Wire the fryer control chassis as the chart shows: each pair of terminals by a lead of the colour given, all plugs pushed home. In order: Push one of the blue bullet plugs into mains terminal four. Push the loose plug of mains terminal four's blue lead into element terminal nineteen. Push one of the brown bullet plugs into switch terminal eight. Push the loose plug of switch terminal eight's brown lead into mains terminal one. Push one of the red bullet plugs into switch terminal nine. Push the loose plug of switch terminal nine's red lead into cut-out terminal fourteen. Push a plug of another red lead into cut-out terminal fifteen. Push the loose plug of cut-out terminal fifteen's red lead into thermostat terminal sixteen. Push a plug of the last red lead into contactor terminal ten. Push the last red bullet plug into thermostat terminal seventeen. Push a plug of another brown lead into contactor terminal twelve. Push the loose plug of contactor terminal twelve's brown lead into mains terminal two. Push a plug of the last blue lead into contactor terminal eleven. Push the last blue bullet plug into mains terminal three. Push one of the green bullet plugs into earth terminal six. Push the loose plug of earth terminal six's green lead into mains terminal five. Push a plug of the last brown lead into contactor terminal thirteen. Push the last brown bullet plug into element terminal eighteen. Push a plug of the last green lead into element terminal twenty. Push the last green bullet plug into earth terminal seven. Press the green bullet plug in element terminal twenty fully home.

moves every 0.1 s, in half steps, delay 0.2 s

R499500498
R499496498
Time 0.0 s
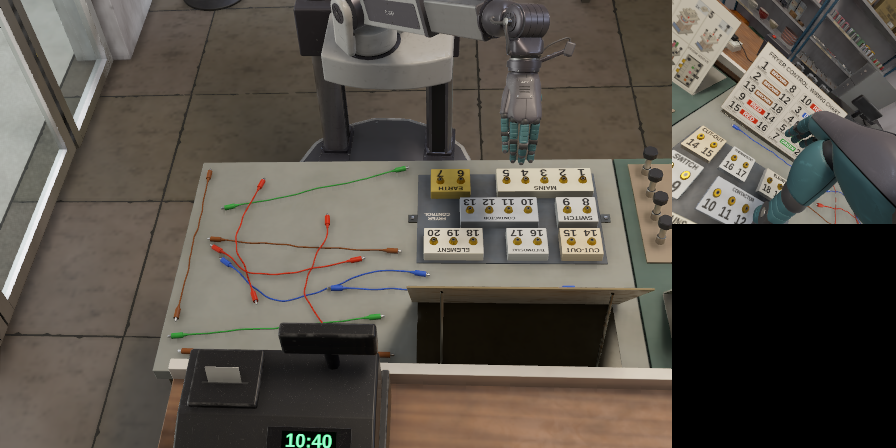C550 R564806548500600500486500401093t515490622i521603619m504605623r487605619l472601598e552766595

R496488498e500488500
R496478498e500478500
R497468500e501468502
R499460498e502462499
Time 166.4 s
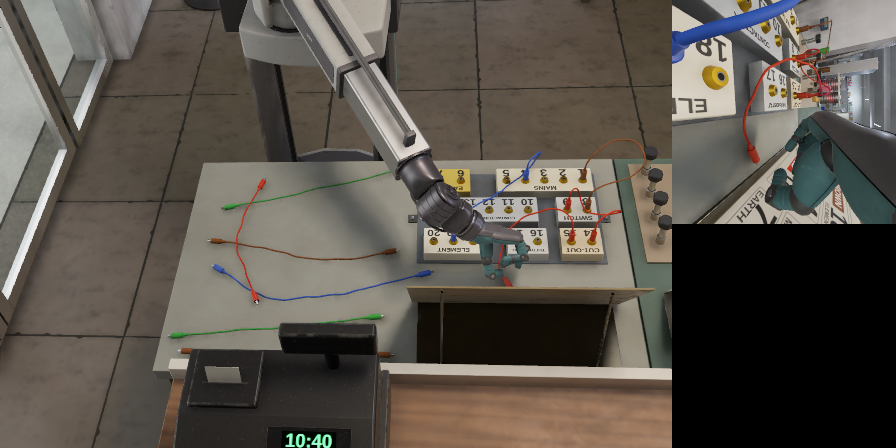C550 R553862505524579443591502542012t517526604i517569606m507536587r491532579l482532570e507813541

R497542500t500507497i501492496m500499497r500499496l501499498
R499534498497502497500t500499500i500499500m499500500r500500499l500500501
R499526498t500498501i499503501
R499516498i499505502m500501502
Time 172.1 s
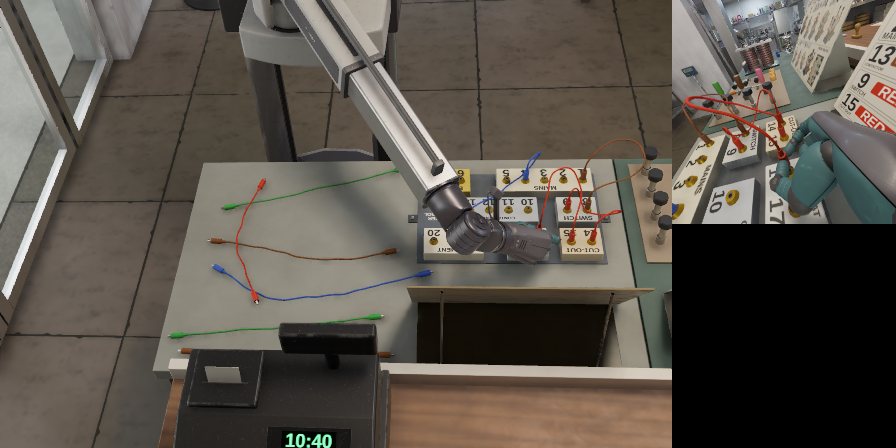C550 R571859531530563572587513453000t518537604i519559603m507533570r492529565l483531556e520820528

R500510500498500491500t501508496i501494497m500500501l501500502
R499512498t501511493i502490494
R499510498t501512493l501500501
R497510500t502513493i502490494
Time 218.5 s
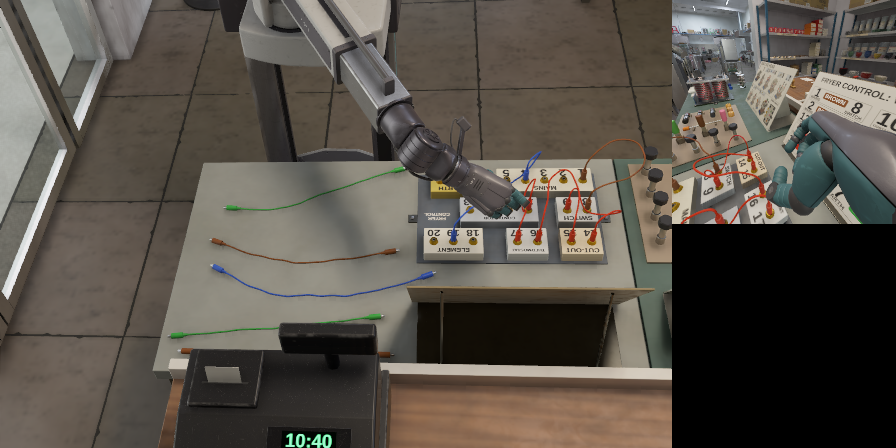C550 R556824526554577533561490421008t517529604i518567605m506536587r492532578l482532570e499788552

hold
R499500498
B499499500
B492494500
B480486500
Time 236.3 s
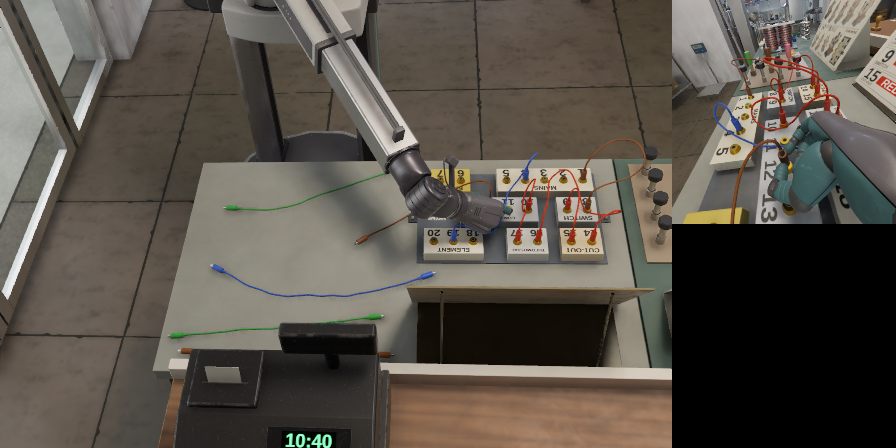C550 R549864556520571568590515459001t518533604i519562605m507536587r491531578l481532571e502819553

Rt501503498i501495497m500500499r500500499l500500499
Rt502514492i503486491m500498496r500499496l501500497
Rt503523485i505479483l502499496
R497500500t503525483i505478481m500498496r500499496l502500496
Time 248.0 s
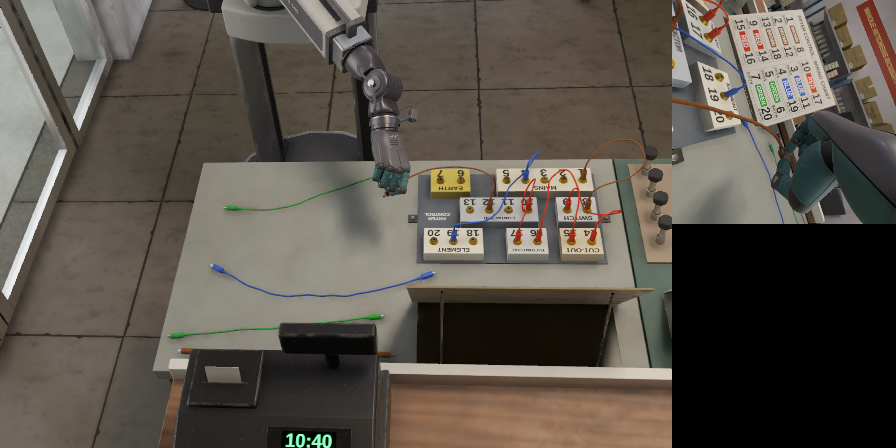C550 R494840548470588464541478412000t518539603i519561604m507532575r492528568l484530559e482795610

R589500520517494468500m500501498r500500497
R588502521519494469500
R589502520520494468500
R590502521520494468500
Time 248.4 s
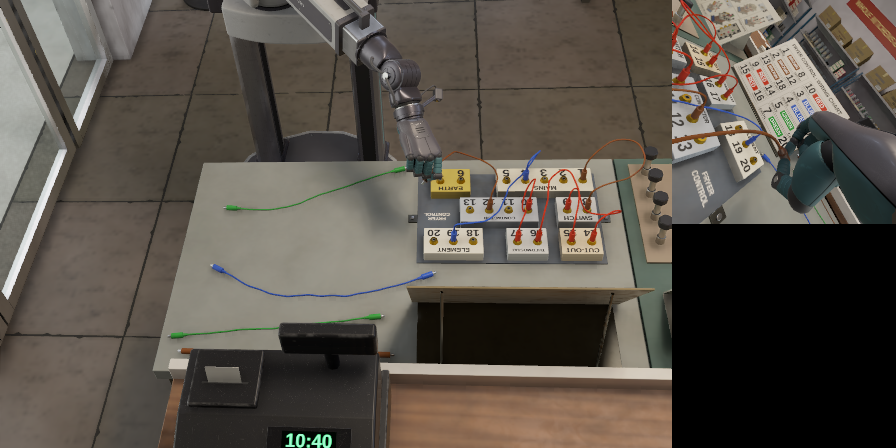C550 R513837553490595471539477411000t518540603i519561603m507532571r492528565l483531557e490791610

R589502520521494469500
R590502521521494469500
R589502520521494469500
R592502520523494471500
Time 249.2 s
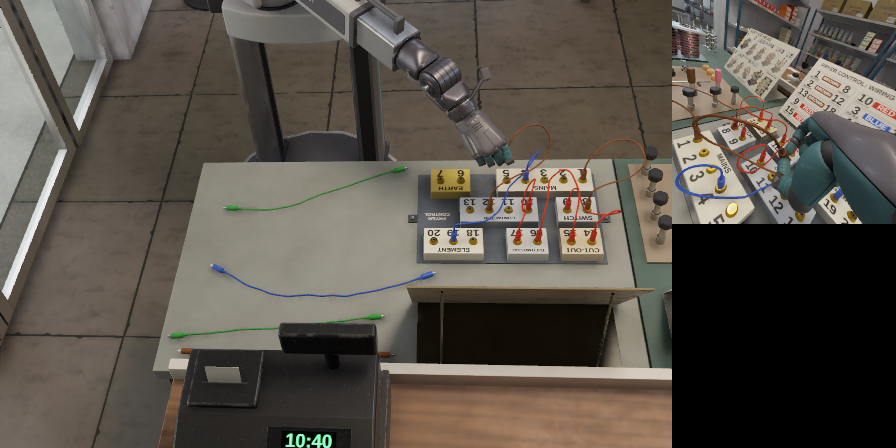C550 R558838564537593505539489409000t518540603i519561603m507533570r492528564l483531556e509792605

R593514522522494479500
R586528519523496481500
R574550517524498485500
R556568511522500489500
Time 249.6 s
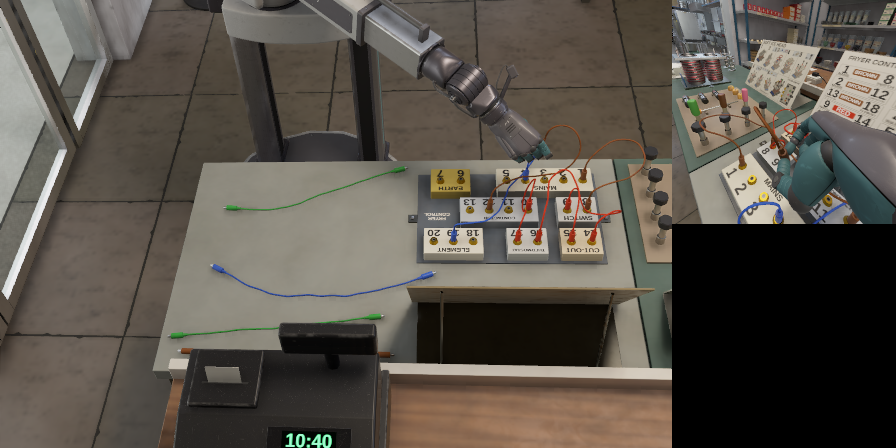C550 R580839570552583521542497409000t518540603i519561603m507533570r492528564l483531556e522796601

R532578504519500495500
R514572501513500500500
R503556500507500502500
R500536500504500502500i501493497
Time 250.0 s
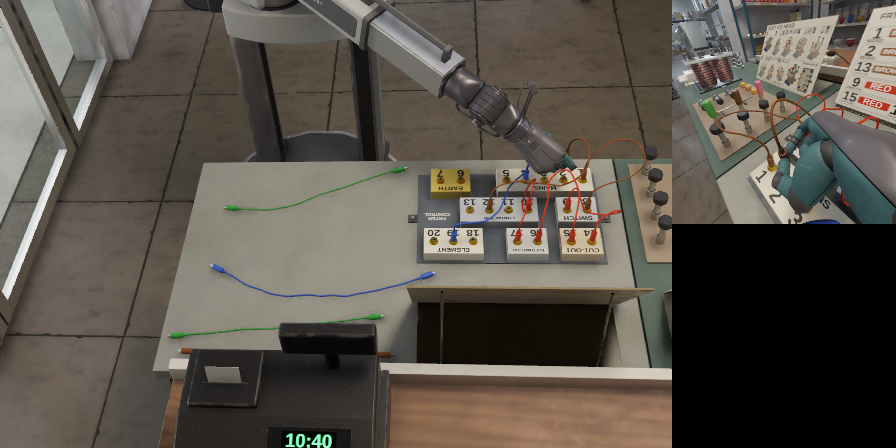C550 R593852574558574534542508410000t518540603i519561603m507533570r492528564l483531556e532809598

R499516498t501506497i500496499
Rt501504498i500498500
hold
Ri501496498
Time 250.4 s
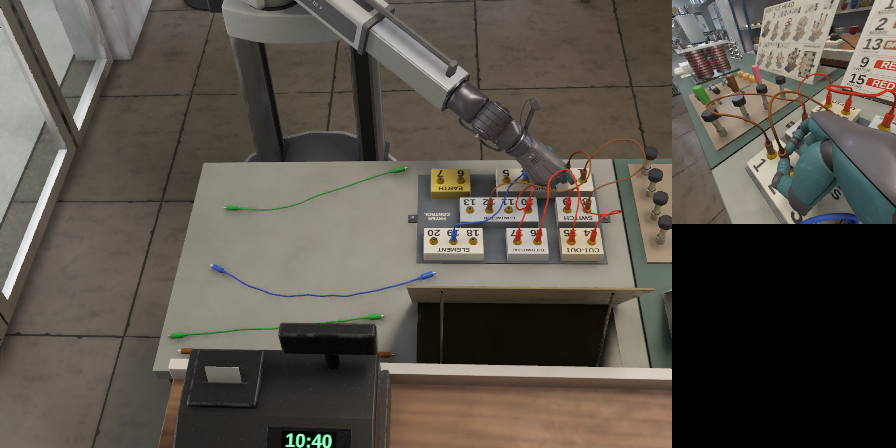C550 R594860574558573537542512410000t518540603i518561604m507533570r492528564l483531556e533816597

Rt501505497
R494502499502500499500t501506496i501495497
R490508500505500493500
R490510500505500493500
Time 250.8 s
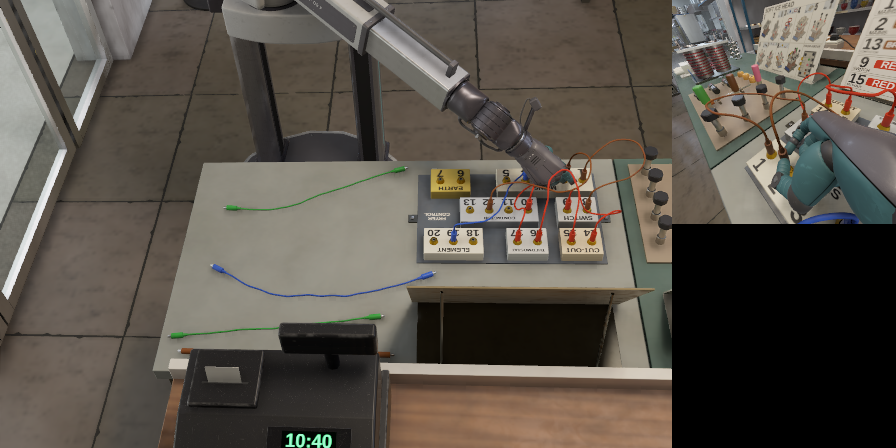C550 R594861574557573537542512410000t518540603i519562605m507533570r492528564l483531556e533816597

R493510498t500505497i501494497
R497510497
R499510498
R499510498
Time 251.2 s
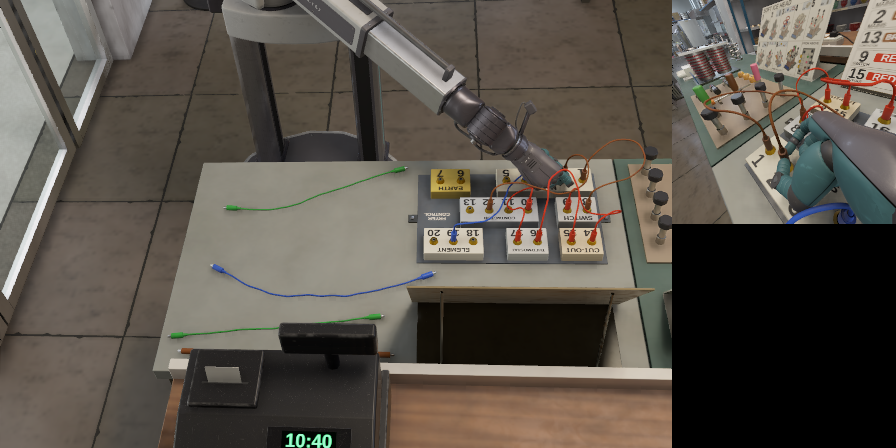C550 R593862575560570539543513410000t518540603i518562604m507533570r492528564l483531556e531819596

Rt501507497i501493497
Rt501509496i501492497
Rt501511495i502491496
Rt501512493i502490495
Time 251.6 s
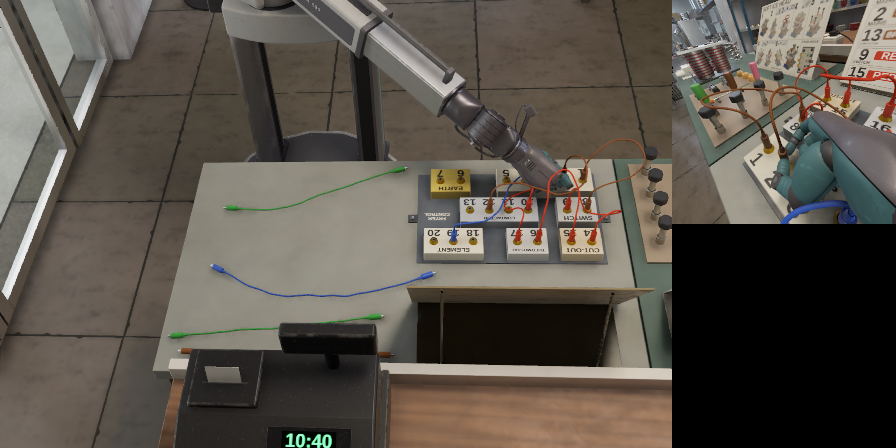C550 R593864574560570538543513410000t518539603i519560603m507533570r492528564l483531556e532820596

R500506500t501514491i502489493
R499510498i502489494
R497512500
hold
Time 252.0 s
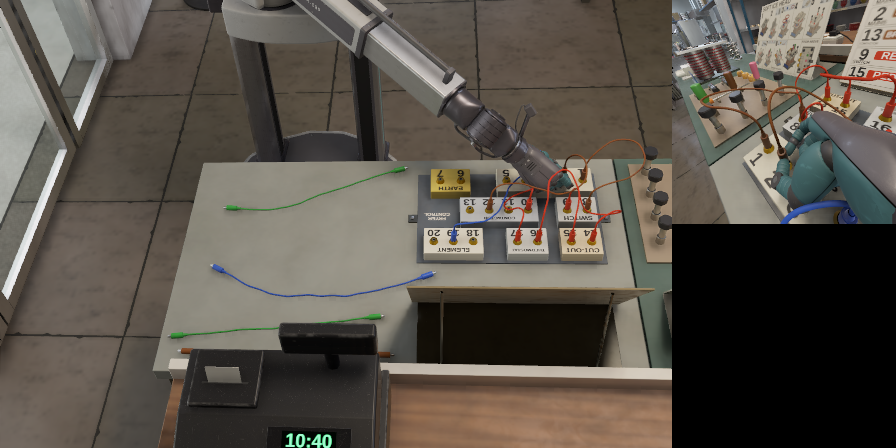C550 R593864574560570538543513410000t518539603i519560603m507533570r492528564l483531556e532820596

hold
hold
hold
hold
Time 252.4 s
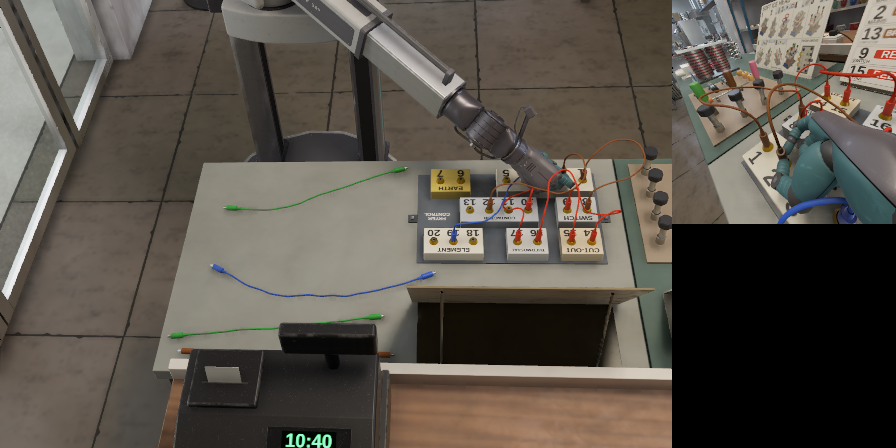C550 R593865574560570538543512410000t518539604i522559602m507533570r492528564l483531556e531821596

Rt501510494i499493497
R502502499t500502499i499498499r500500499
R502500499t500499500i501500500r500500501
R501500502i500501500r499500500
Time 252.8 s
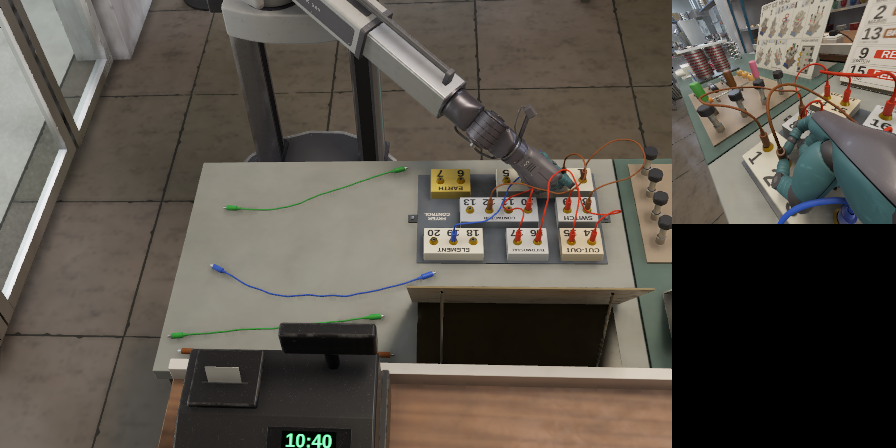C550 R593865574560570538543512410000t518539604i521559602m507533570r492528564l483531556e531821596

R501500502t500499500i500501500r500500499
Ri500501500r500500499
Rt500496501i501504501
Rt500495500i501505501
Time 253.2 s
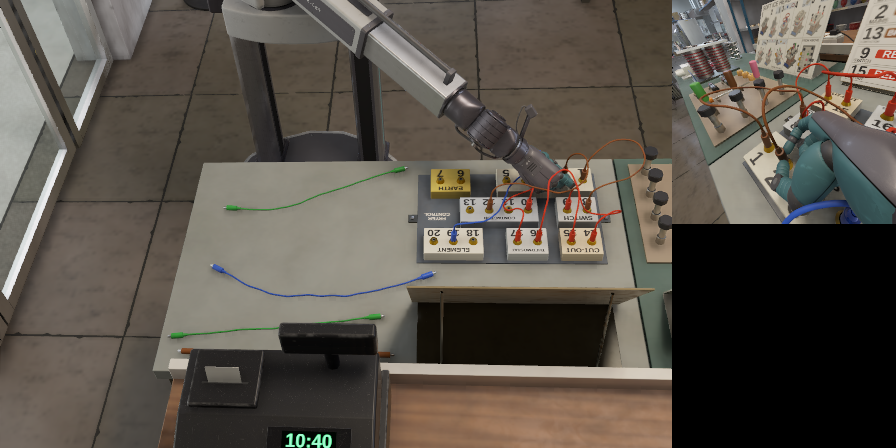C550 R593865575560570538543513410000t518537604i521561602m507533570r492528565l483531556e532820596

hold
R499498498t500502500i496500502m500504517r499503513l499501514
R502494499t500505500i496497501
R504490499
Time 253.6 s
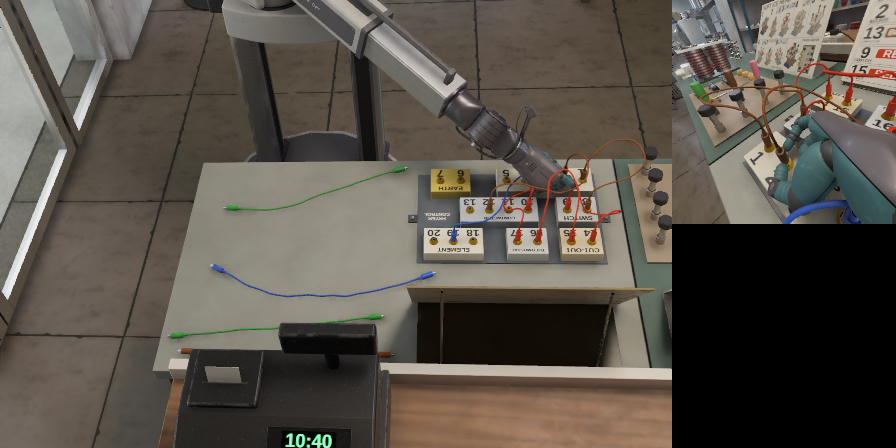C550 R593865575560570538543513410002t518532604i522565603m507533570r492528565l483531556e532820596

R504492499t500503500i500495500
Ri501495499
Rt500497499i500499499
Rt501507494i501492494m500499498r500499498l501500499
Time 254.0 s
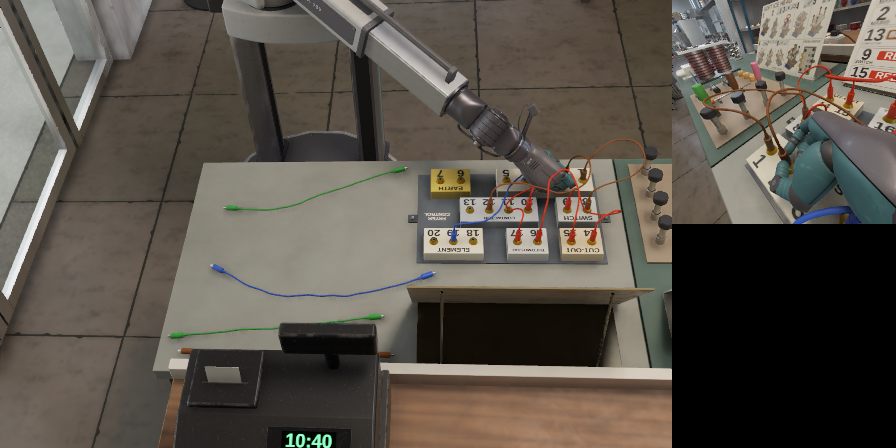C550 R594863575560570538543513410000t517537604i518561605m507537587r491531578l482532570e533819596

Rt503517488i504484488m500498496r500499496l501499497
Rt504523484i505479484m500498496l502499496
Rt503521486i504481486m500498496r500499496l502500496
Rt503523484i505480485m500498496r500499496l502500496
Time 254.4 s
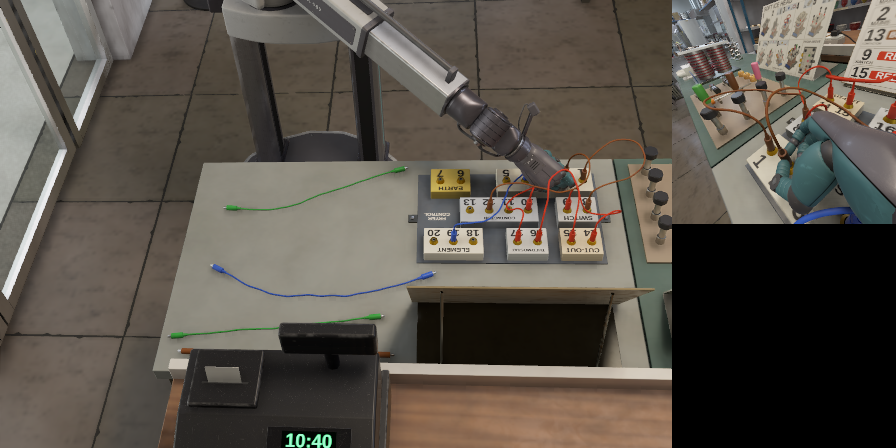C550 R595863575560570538543513410000t518537603i519559602m507535584r491531576l482531568e533819596

Rm500498496r500499496l501500496
Rt503523483m500499496r500499496l501499496
Ri505479484m500499496r500499496l500499496
R497506500t503522482m500499496r500499496l500500497
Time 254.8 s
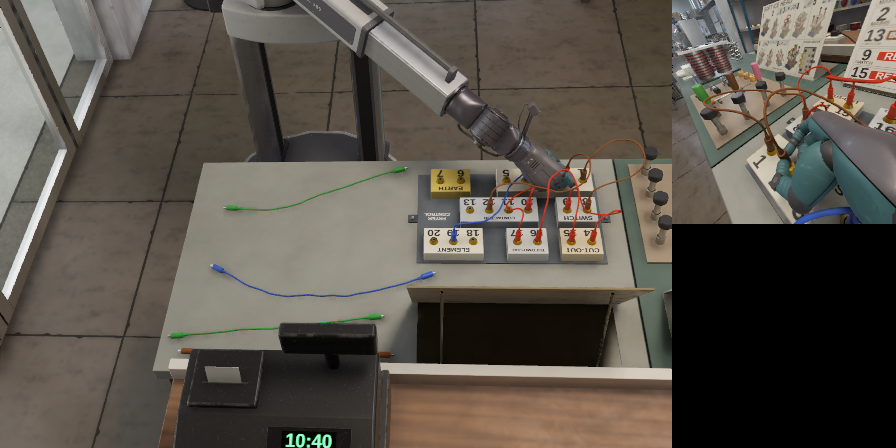C550 R594863575560570538543513410000t518538604i519559603m507533579r492529572l484531562e533819596

R496514498m500499496r500499496
R496522498m500499496r500500496l500501498
R494528499
R496526501i505479484m500500497r500500497
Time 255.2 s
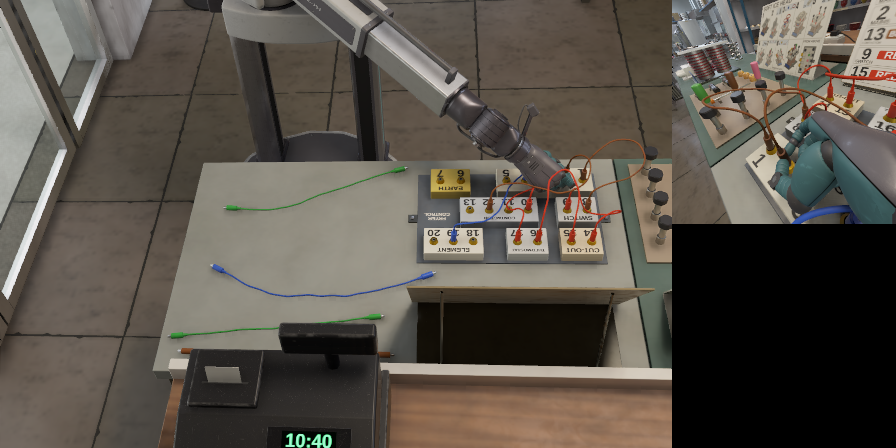C550 R594864575560570538543512410000t519538603i519559603m507532574r492528567l483531558e533820596

R497524503
Rt500522484m500501498r500500497
hold
hold
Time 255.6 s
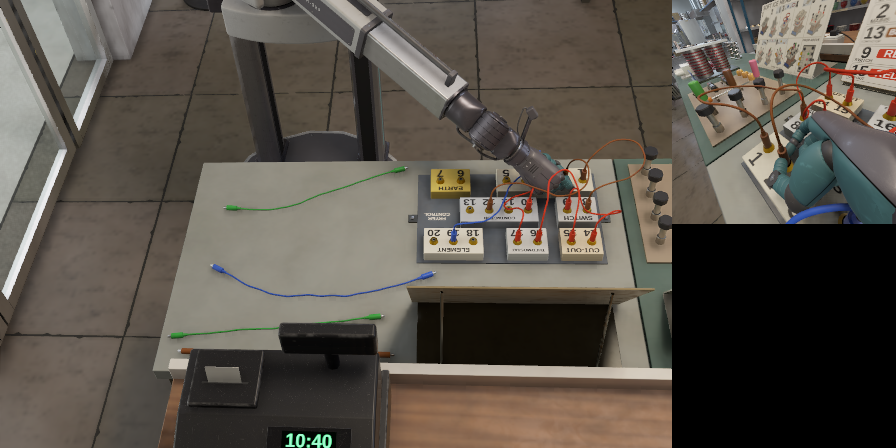C550 R594866574560571538543512410000t522538603i519558602m507532571r492528565l484531556e533822596

R498510504
R498502504
R498502504
hold
hold
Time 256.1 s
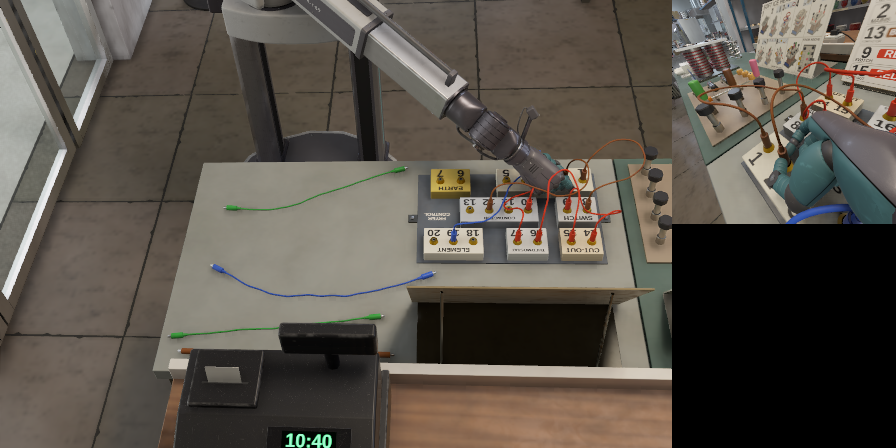C550 R594866574559571538543512410000t522538603i519558602m507532570r492528564l483531556e533821596

Rt499512492i502489493r500500499
R498506504t501500500i500500499r500500501l500500499
R497506503t501499500i499500500r499500500l500500499
R498504501i497500500r500500499l500499500
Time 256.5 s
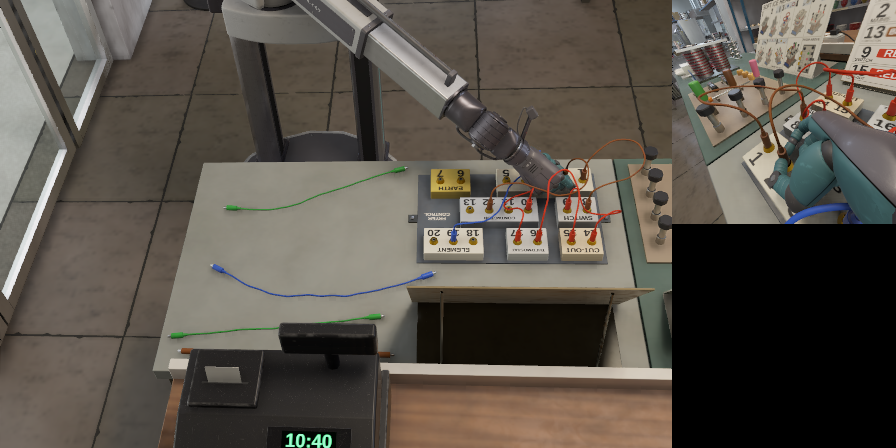C550 R594866574560571538543512410000t521538604i521559602m507532570r492528564l483531556e532821596

R498504501t500499500i499500500r500500499l500500501
Rt500499500i500501500
Rt499494500i499504501m500500501r500500501
Rt497491501i499507502m500500503r500501506l500499506
Ri499508502m500502510l499500509
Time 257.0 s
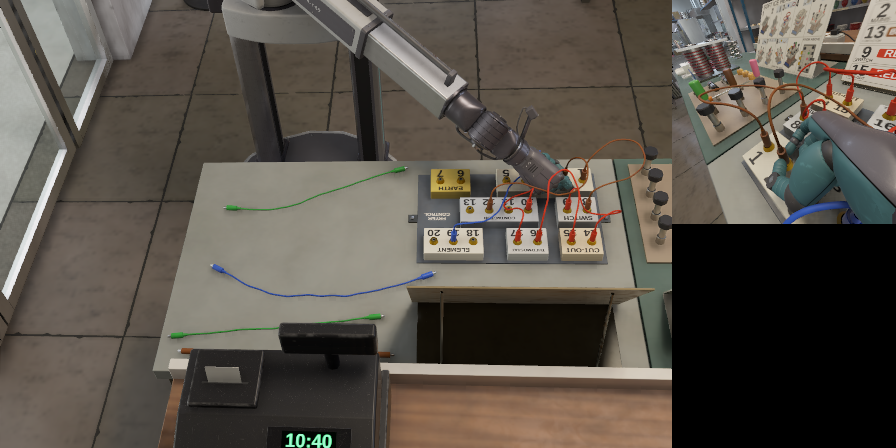C550 R594866574559571538543512411000t522536604i519561603m507532570r492528565l483531556e532821596

Rt497497500i499503501m500501507r500500506l498502514
Ri500500501m499502511r499502508l497503513
R495498497502502496500t499498500i500501501m499503508
R482482491t499498500l498503509
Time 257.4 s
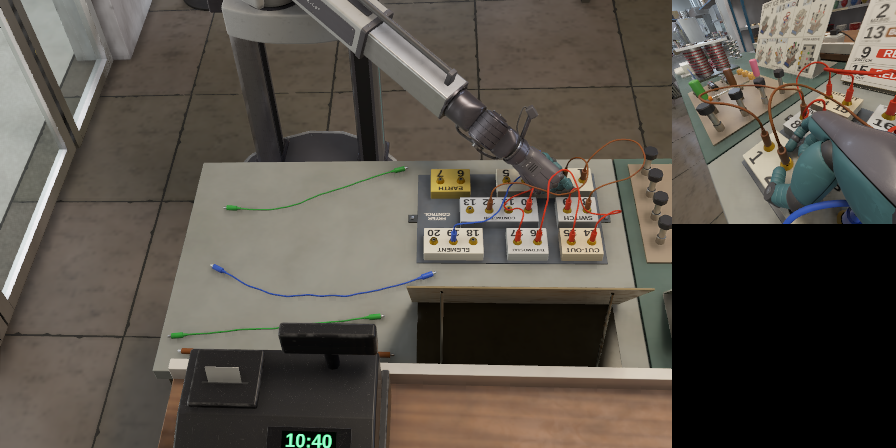C550 R594866575559571538543512410008t519528605i518568605m507533577r492529570l484530561e532821596

R471460487498504494500r500501501
R466436484495506494500m500501502l501500500
R470416486492504494500
R482406491489498496500m500500501
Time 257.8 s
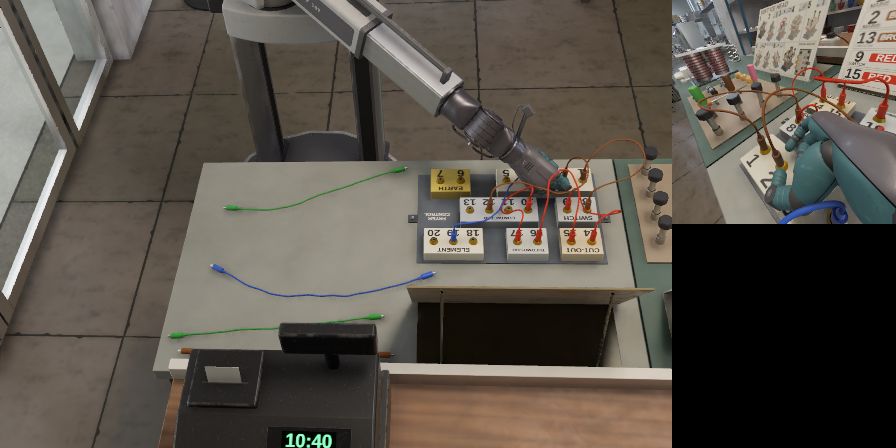C550 R591863573561570537542512410012t517526604i518569606m506536585r491531578l480533574e529818596

R486402493489496499500l501499498
R479404494487496500500l501499498
R461420491487498503500
R432456484492504509500l501500499
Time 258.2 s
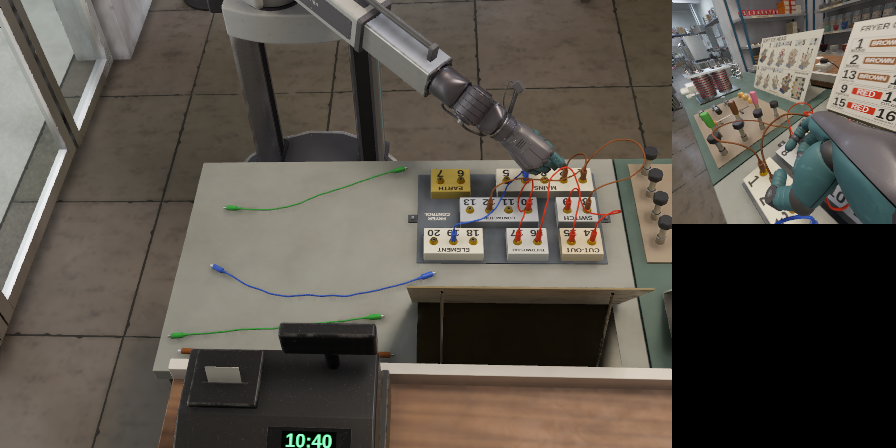C550 R587844571563571531541504409012t517526604i518569606m506536587r492531578l481533573e523802597

R410484479496506514500
R401500478496506517500
R400506476495508519500
R400506476497510521500
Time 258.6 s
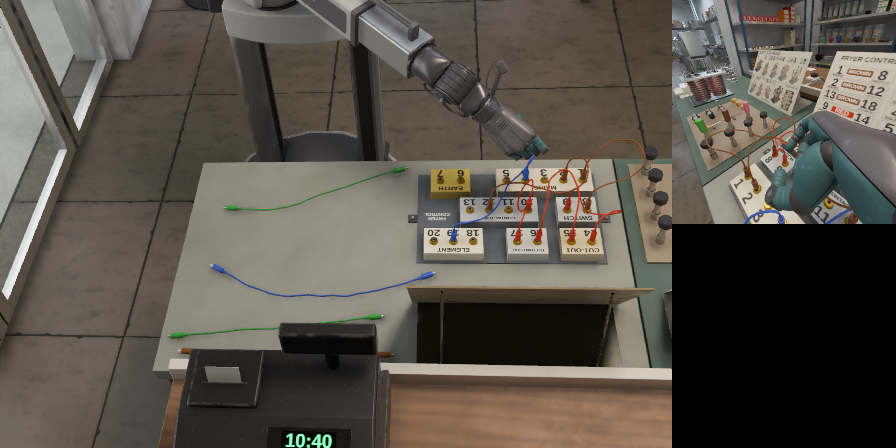C550 R575831568560576525540499408012t517526604i518569606m506536587r492531578l481532571e513791598

R401506478498510520500
R400506476497510521500
R397506476496510524500
R398506478499510524500
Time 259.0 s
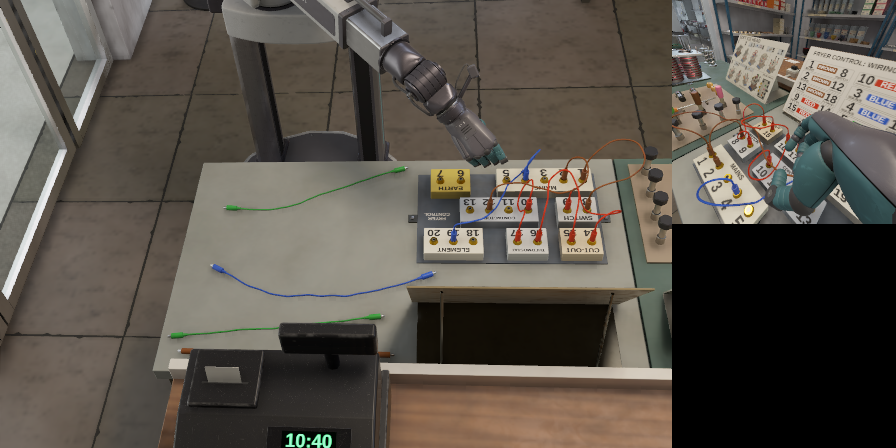C550 R550832563549585519533502406012t517526604i518569606m506536587r492531578l481532571e499788599

R401508478499512524500
R400508476498512525500
R400506476499514527500
R400506476499514527500
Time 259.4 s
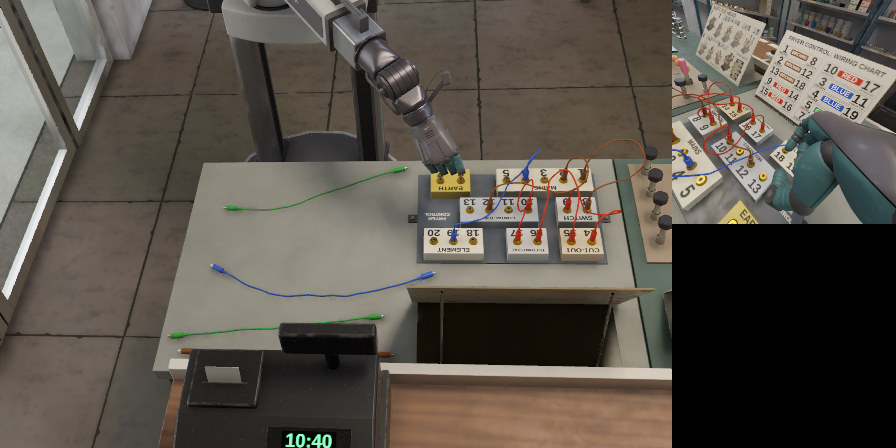C550 R528833558535593514525505403012t517526604i518569606m506536587r492531578l481532571e487784599

R400506476499514527500
R400506476500516528500
R400506476501518530500
R397508476503518529500
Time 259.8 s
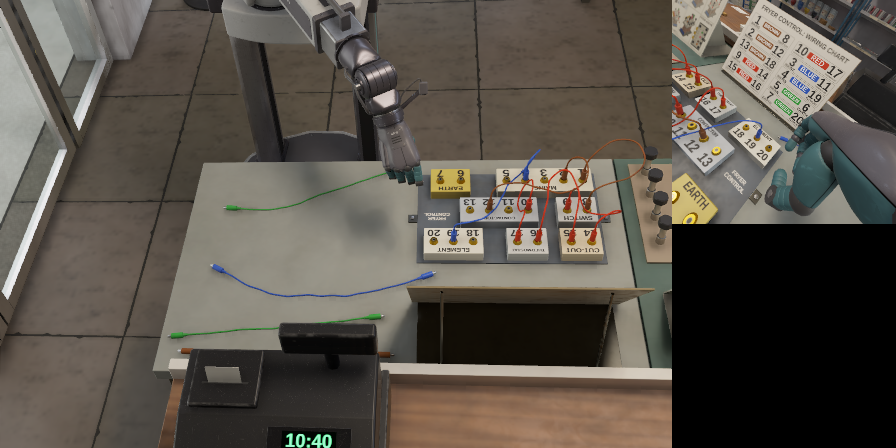C550 R508834554520597510515507401012t517526604i518569606m506536587r492531578l481532571e478782598

R400508476502518527500
R400506476500518528500
R400506476501518530500
R401508478503520529500
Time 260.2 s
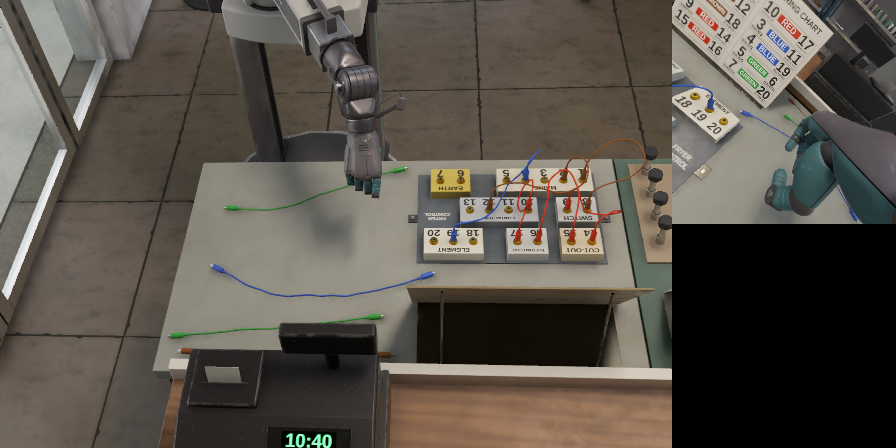C550 R483836549499599510498510401012t517526604i518569606m506536587r492531578l481532571e471781594

R400508476503522529500
R400508476503520529500
R400508476505520527500
R401506475503522526500
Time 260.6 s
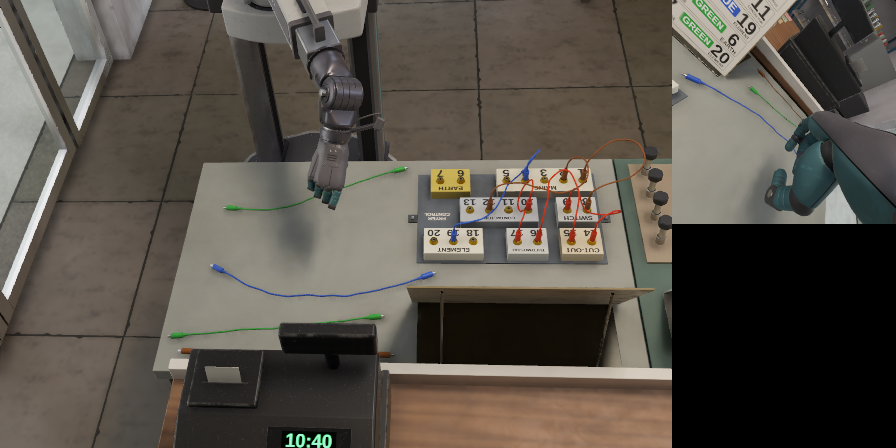C550 R460836544480597513481509402012t517526604i518569606m506536587r492531578l481532571e464783589

R401506475503522526500
R400508476505522527500
R400508476505522527500
R400510476505522525500
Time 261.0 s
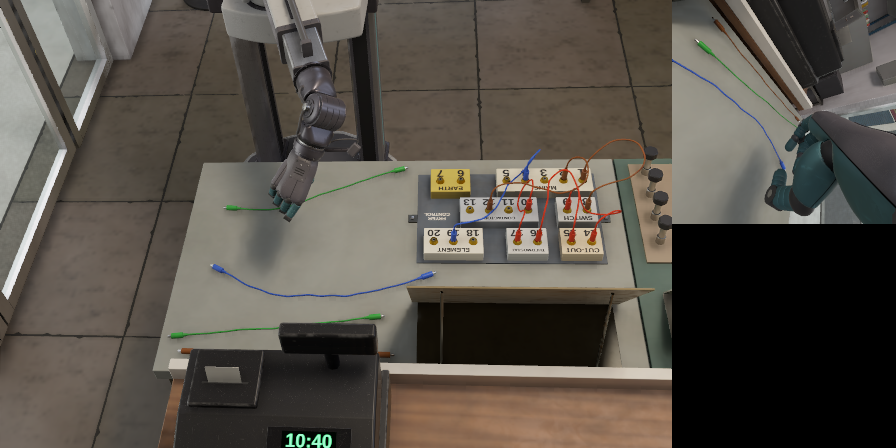C550 R438837540465591520464507407012t517526604i518569606m506536587r492531578l481532571e457786581

R400512476504522523500
R403518477505520525500
R408530477508520522500
R417548478509518521500
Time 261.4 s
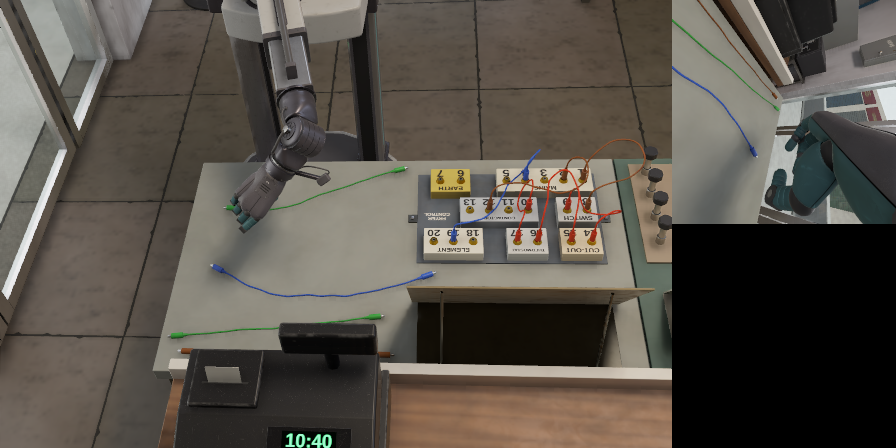C550 R416839535453583530448501415012t517526604i518569606m506536587r492531578l481532571e448791570

R433564482512514521500
R459576488515508518500
R476576494514504514500
R489560496509502508500
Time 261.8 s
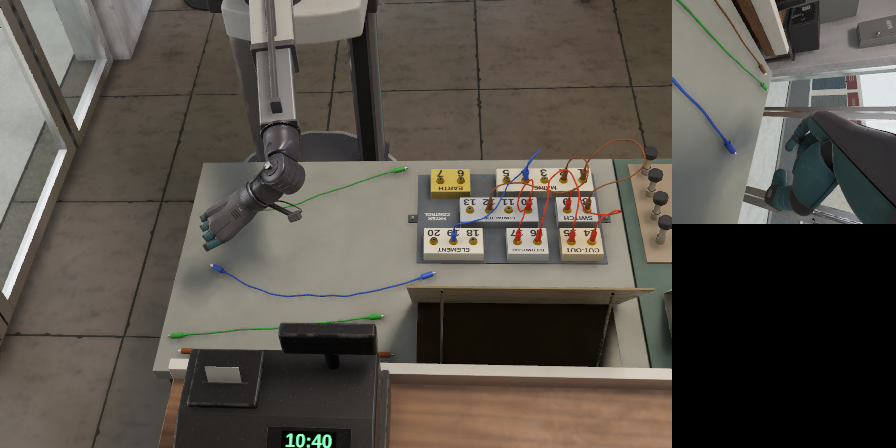C550 R398847532445572542437498422012t517526604i518569606m506536587r492531578l481532571e439804558

R496540498505500503500
R499518498503500500500
hold
hold
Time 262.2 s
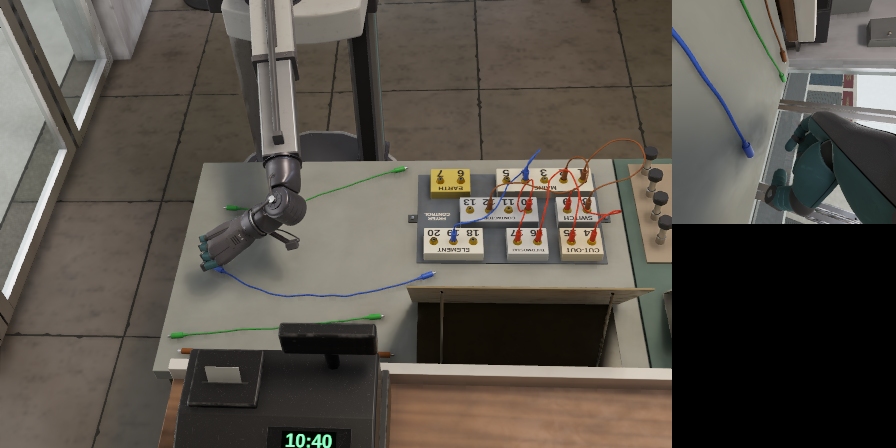C550 R394860531441564549435499424012t517526604i518569606m506536587r492531578l481532571e439818553

R497512500t500501500i500499500
R494526499500498500500t500502499i500498499r500500499
R493538501t501507498i501493497m500499497r500499497l501500498
R494544499500498500500t500501500i500499500m500501500r500500499l501500500
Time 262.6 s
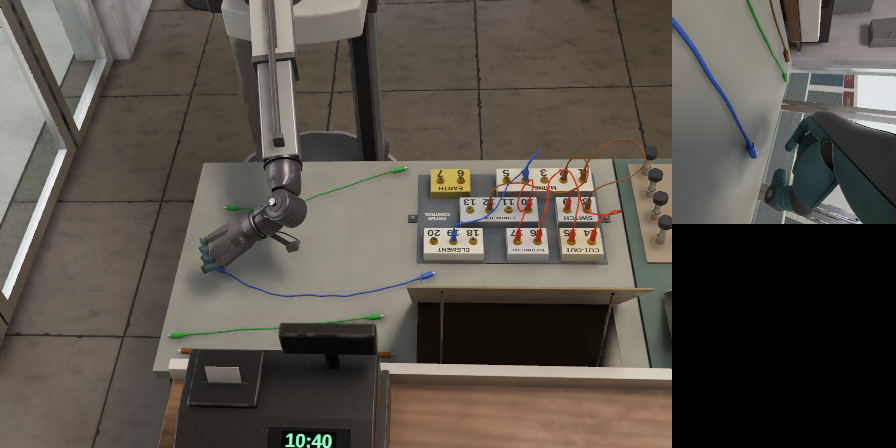C550 R394862531441564549435500424012t517526604i518569606m506536587r492531578l481532571e439819553

R497542500t501505499i501495498m500500499r500499498l501500499
R497534500t500499501i499502501m500500502r500500501l500500501
R497524500m500500501
R499516498
